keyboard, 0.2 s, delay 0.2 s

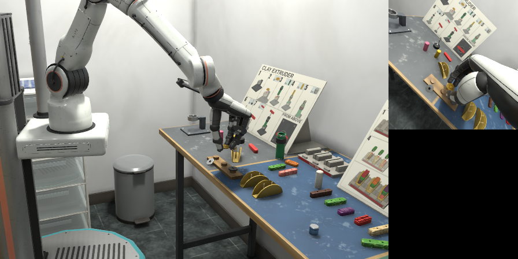R 110 460 1236, 0 100 1, 78 0 63, 21, tips 21 43 177, 34 86 178, 9 85 178, -14 61 79, -31 59 72. Base. Camera 549, 0 32 95, 100 -1 0

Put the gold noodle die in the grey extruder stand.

> a9 r7 w43 q6 x15
